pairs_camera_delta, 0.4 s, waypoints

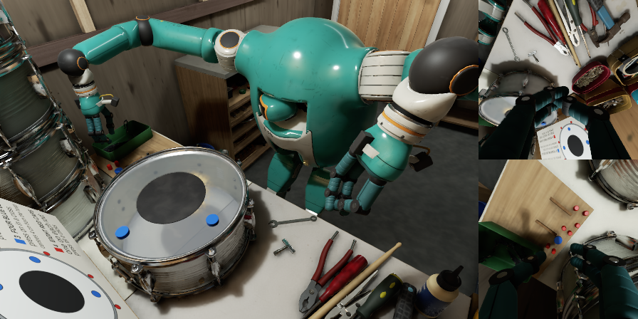R -427 -80 864, 8 77 63, 0 64 -77, 36, tips 0 -27 146, 12 26 147, -12 26 146. L 163 76 438, -33 77 55, 2 59 -81, 0, tips 0 -1 139, 12 7 141, -12 0 145. Base. Camera 1378, -7 -77 -64

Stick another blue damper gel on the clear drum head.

R: position x=-16 y=+70 z=+55 rotation rx=+0.0 ry=-0.6 rz=+0.2 grip=-1 thumb thumb_x=+0 thumb_y=+0 thumb_z=+0 index index_x=+0 index_y=+0 index_z=+0 middle middle_x=+0 middle_y=-1 middle_z=+0 | L: position x=+0 y=+0 z=+0 thumb thumb_x=+0 thumb_y=+8 thumb_z=+3 index index_x=+0 index_y=-13 index_z=+7 middle middle_x=+0 middle_y=-7 middle_z=+3 | base forward=+0 left=+0 turn_left=+0.0
